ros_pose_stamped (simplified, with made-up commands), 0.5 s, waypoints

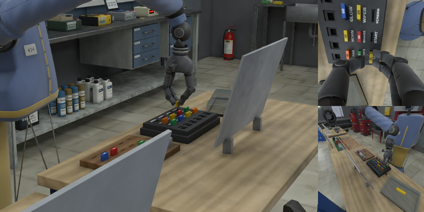R 705 80 88, -3 1 -100, -96 26 3, 5, tips 0 -15 176, 15 13 178, -15 13 178. Base. Camera 1141 -1853 624, -25 93 -27, 97 26 1
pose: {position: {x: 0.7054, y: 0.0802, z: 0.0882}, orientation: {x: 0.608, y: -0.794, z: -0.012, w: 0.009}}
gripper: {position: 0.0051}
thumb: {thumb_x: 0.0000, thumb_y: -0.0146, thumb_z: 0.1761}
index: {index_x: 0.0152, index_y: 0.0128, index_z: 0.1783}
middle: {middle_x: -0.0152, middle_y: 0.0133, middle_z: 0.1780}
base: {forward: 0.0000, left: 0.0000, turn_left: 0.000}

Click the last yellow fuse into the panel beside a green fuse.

pose: {position: {x: 0.7050, y: 0.0796, z: 0.0799}, orientation: {x: 0.608, y: -0.794, z: -0.022, w: 0.013}}
gripper: {position: 0.0000}
thumb: {thumb_x: 0.0000, thumb_y: -0.0094, thumb_z: 0.1740}
index: {index_x: 0.0152, index_y: 0.0080, index_z: 0.1760}
middle: {middle_x: -0.0152, middle_y: 0.0100, middle_z: 0.1767}
base: {forward: 0.0000, left: 0.0001, turn_left: 0.000}
